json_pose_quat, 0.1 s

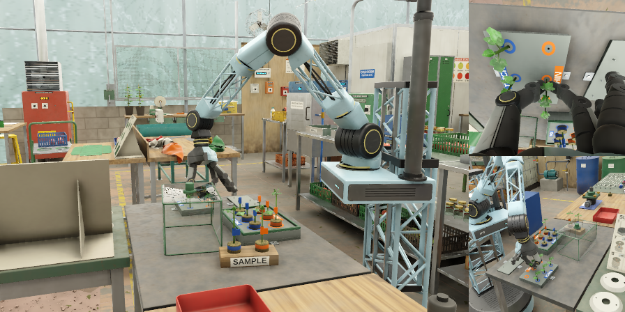R 649 -1 58, -6 19 -98, -96 -29 0, 0, tips 0 -13 176, 30 112 167, 0 9 178, -30 113 167. Base. Camera 549 1517 451, -1 -99 -16, -100 1 -1
{"arm": {"position": [0.649, -0.001, 0.058], "rotation": [0.060, -0.799, 0.593, 0.079], "gripper": 0.000, "thumb": [0.000, -0.013, 0.176], "index": [0.030, 0.112, 0.167], "middle": [0.000, 0.009, 0.178], "ring": [-0.030, 0.113, 0.167]}, "base": [0.000, 0.000, 0.000]}

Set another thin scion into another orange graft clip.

{"arm": {"position": [0.647, 0.002, 0.090], "thumb": [0.000, -0.007, 0.174], "index": [0.030, 0.104, 0.172], "middle": [0.000, -0.001, 0.175], "ring": [-0.030, 0.105, 0.172]}}
